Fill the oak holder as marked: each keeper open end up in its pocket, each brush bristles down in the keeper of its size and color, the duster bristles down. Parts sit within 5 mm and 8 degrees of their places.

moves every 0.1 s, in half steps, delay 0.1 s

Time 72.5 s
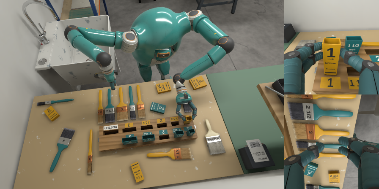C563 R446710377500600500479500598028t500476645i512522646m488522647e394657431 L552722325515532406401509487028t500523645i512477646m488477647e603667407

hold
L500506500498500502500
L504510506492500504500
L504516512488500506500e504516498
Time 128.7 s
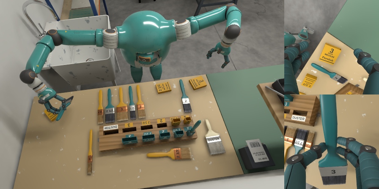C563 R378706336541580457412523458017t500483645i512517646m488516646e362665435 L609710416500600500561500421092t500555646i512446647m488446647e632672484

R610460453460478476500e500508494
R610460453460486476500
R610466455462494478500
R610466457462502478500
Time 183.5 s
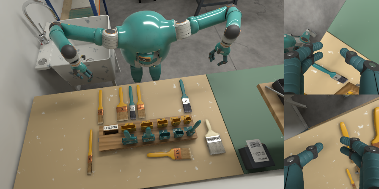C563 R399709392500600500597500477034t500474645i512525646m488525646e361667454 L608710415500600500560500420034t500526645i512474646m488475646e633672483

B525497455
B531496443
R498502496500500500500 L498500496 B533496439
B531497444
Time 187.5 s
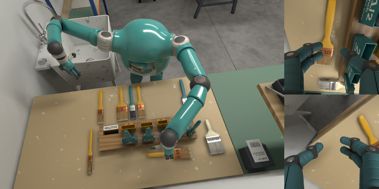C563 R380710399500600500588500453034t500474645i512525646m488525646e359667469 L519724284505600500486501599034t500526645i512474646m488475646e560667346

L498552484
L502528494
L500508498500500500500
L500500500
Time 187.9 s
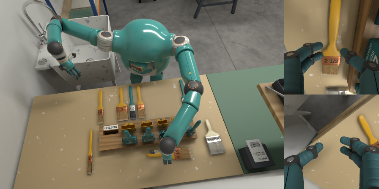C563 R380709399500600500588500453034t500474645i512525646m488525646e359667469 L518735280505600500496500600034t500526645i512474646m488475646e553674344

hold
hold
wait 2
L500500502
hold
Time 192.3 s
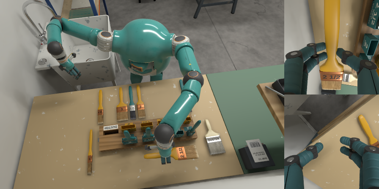C563 R380709399500600500588500453034t500474645i512525646m488525646e359667469 L514704275507598483496518598017t500517644i512482645m488485646e550658348

L488398556488498498500
L488418580498500500500
L493440598506500502500
L495462610516500502500
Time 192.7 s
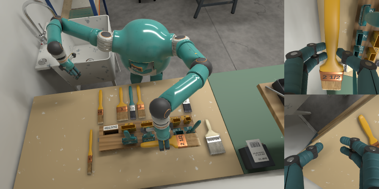C563 R380709399500600500588500453034t500474645i512525646m488525646e359667469 L511679287509596472496528596017t500517644i512482645m488485646e557644354

L497480614524502502500
L497494612530502504500e532486516
L499502602530500504500
L500506578526500502500
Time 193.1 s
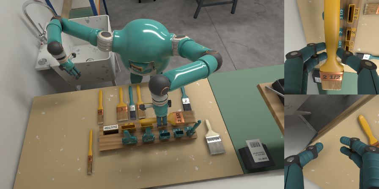C563 R380709399500600500588500453034t500474645i512525646m488525646e359667469 L510674311506599486497514599017t500517644i512482645m488485646e567639359

L500506554520500502500
L500504528
L500502508
hold
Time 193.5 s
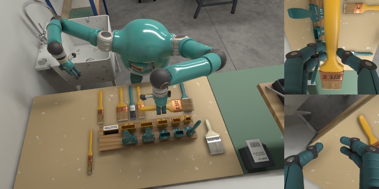C563 R380709399500600500588500453034t500474645i512525646m488525646e359667469 L511675324505600499497501600017t500517644i512482645m488485646e570639360

hold
hold
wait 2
L498502500
hold
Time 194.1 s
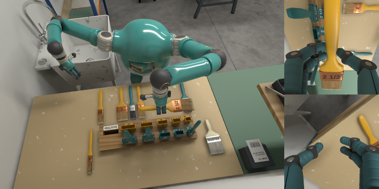C563 R380709399500600500588500453034t500474645i512525646m488525646e359667469 L511675324505600500497500600017t500517644i512482645m488485646e570639360

hold
hold
B497500505
B490500518
B480500536
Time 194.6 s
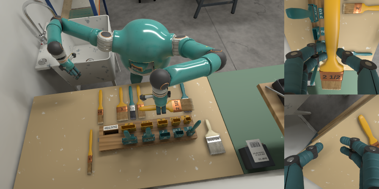C563 R380709399500600500588500453034t500474645i512525646m488525646e359667468 L511675324505600500497500600017t500517644i512482645m488485646e571639360

B471499552
B465498560
B466498560
B471499552
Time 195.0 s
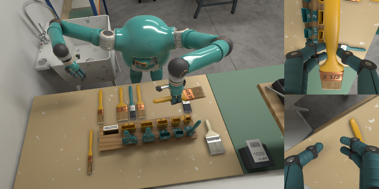C563 R390709395500600500594500466034t500474645i512525646m488525646e359667461 L530675339505600501482500598017t500517644i512482645m488485647e584639383

B479500538
B490500519
hold
hold
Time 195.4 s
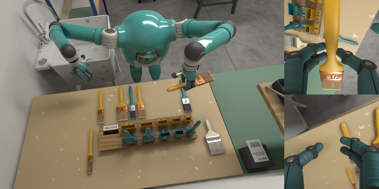C563 R399709393500600500598500478034t500474645i512525646m488525646e360667454 L544675355505600501471501596017t500517644i512482645m488485647e593639404

hold
hold
hold
hold
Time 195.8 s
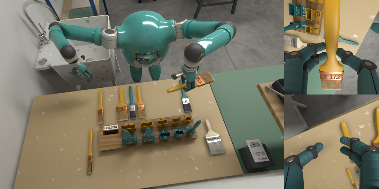C563 R399709392500600500597500478034t500474645i512525646m488525646e360667454 L544675353505600501471500596017t500517644i512482645m488485647e592639403

Lt500480491m500520491
hold
hold
L488486496494494498500
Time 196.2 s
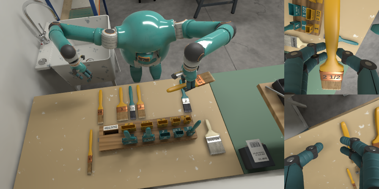C563 R399709392500600500597500478034t500474645i512525646m488525646e360667454 L544675354505600501471500596017t500517644i512482645m488485646e592639403

L476476488484486498500
L460482480466472498500
L448494476450460500500
L440500472440454504500
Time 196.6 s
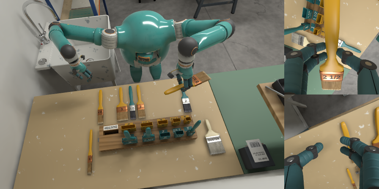C563 R399709392500600500597500478034t500474645i512525646m488525646e360667454 L538672350507598484457517588017t500517644i512482645m488485646e590637404

L436504468438454510500
L436506466440456516500e476480502
L434508464440458520500e466482496
L434508464440464524500e458488488
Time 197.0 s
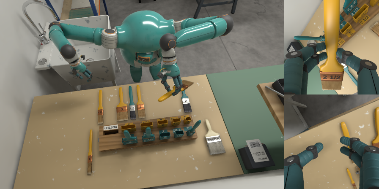C563 R399709392500600500597500478034t500474645i512525646m488525646e360667454 L524672342511583445429545554017t500517644i512482645m488485646e587632405

L434508462440468526500
L438506462440470530500
L440510464440474534500
L440510466438480538500
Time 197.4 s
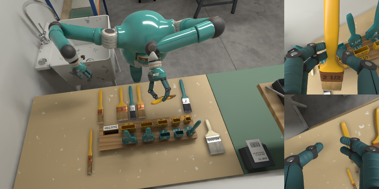C563 R399710392500600500597500478034t500474645i512525646m488525646e360667454 L510674333513554417411543514017t500517644i512482645m488485646e576631401

L442512466438484540500
L446518466440490540500
L450524468446496538500
L462530472462498526500
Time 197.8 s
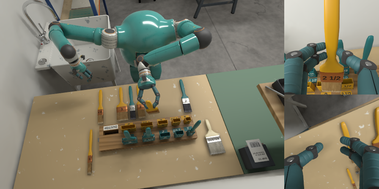C563 R399709392500600500597500478034t500474645i512525646m488525646e360667454 L499676327513522403402520492017t500517644i512482645m488485646e562639392

L476532480480500512500
L490520490
L498506496498500502500
hold
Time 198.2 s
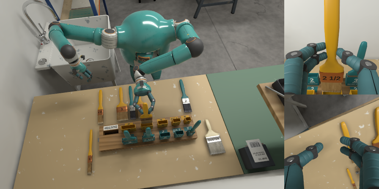C563 R399710392500600500597500478034t500474645i512525646m488525646e360667454 L493682322511505401401505489017t500517644i512482645m488485646e554648387

L500500500
L500500500
L500508498502500500500e498496502
L500514494504498500500
L498518496
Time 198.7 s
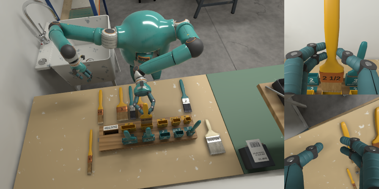C563 R399710392500600500597500478034t500474645i512525646m488525646e360667454 L493683322511506401401505489017t500517644i512482645m488485646e554648387

L498520498e488500500
L500522500e486492504
L500522502e486498502
L500532502e490510496
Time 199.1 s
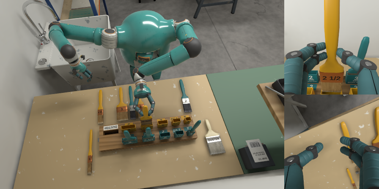C563 R399709392500600500597500478034t500474645i512525646m488525646e360667454 L493687321512507401401505488017t500517644i512482645m488485646e551648387

L500538500e482512496
L500544500e476504500
L500550502e478514496
L500542500e488522492
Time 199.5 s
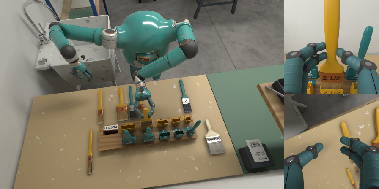C563 R399710392500600500597500478034t500474645i512525646m488525646e360667454 L493695321512507401401505488017t500517644i512482645m488485646e547650387

L502538500e492522492
L502532500e480512498
L498530502e472500504
L498528502e478504502
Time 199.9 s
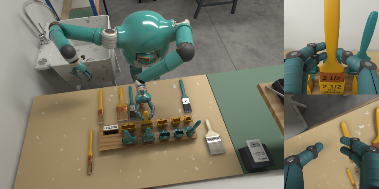C563 R399709392500600500597500478034t500474645i512525646m488525646e360667454 L493704321513507401401505488017t500517644i512482645m488485646e544653386

L500524500
L502518500
L502514500
hold
